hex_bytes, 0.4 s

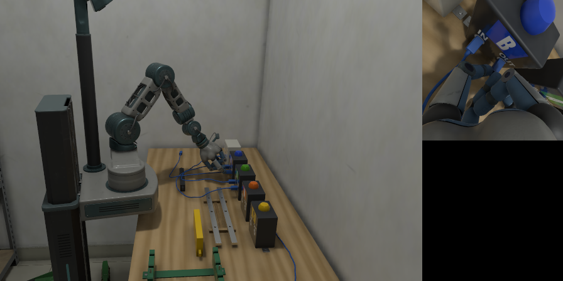R 83 708 1536, 59 80 6, 11 0 -99, 5, tips 0 -14 158, -23 0 99, 0 11 157, 10 0 138. Base. Camera 770, 1 34 94, 100 -4 0

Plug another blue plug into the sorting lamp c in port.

7DD5F747F95A7DE61FF9A8008087F88008008008008338118008008008038007FD
